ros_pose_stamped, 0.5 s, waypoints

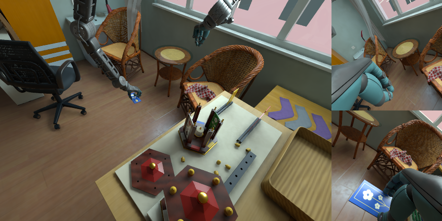R 45 -138 614, 1 1 -100, 9 100 1, 44, tips 14 19 124, 23 77 125, 7 79 125, -10 39 61. L 344 151 1098, -8 3 -100, 94 -34 -9, 0, tips 16 -41 123, 24 -51 125, 6 -49 125, -10 -42 60. Base. Camera 877 -564 1438, -50 48 -73, 63 77 7
right_pose: {position: {x: 0.0452, y: -0.1378, z: 0.6141}, orientation: {x: 0.046, y: 0.999, z: 0.007, w: 0.005}}
right_gripper: {position: 0.0441}
right_thumb: {thumb_x: 0.0145, thumb_y: 0.0189, thumb_z: 0.1240}
right_index: {index_x: 0.0232, index_y: 0.0766, index_z: 0.1254}
right_middle: {middle_x: 0.0067, middle_y: 0.0795, middle_z: 0.1253}
right_ring: {ring_x: -0.0099, ring_y: 0.0385, ring_z: 0.0610}
left_pose: {position: {x: 0.3440, y: 0.1506, z: 1.0978}, orientation: {x: -0.817, y: -0.574, z: 0.026, w: 0.034}}
left_gripper: {position: 0.0000}
left_thumb: {thumb_x: 0.0158, thumb_y: -0.0406, thumb_z: 0.1234}
left_index: {index_x: 0.0237, index_y: -0.0511, index_z: 0.1252}
left_middle: {middle_x: 0.0060, middle_y: -0.0492, middle_z: 0.1248}
left_ring: {ring_x: -0.0103, ring_y: -0.0418, ring_z: 0.0598}
base: {forward: 0.0000, left: 0.0000, turn_left: 0.000}

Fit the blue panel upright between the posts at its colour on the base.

right_pose: {position: {x: 0.0454, y: -0.1377, z: 0.6140}, orientation: {x: 0.046, y: 0.999, z: 0.007, w: 0.005}}
right_gripper: {position: 0.0295}
right_thumb: {thumb_x: 0.0154, thumb_y: 0.0296, thumb_z: 0.1222}
right_index: {index_x: 0.0230, index_y: 0.0737, index_z: 0.1250}
right_middle: {middle_x: 0.0063, middle_y: 0.0721, middle_z: 0.1237}
right_ring: {ring_x: -0.0099, ring_y: 0.0385, ring_z: 0.0611}
left_pose: {position: {x: 0.3441, y: 0.1504, z: 1.0981}, orientation: {x: -0.817, y: -0.574, z: 0.026, w: 0.033}}
left_gripper: {position: 0.0007}
left_thumb: {thumb_x: 0.0157, thumb_y: -0.0422, thumb_z: 0.1228}
left_index: {index_x: 0.0235, index_y: -0.0511, index_z: 0.1248}
left_middle: {middle_x: 0.0060, middle_y: -0.0484, middle_z: 0.1244}
left_ring: {ring_x: -0.0103, ring_y: -0.0418, ring_z: 0.0599}
base: {forward: 0.1389, left: 0.0058, turn_left: -0.307}
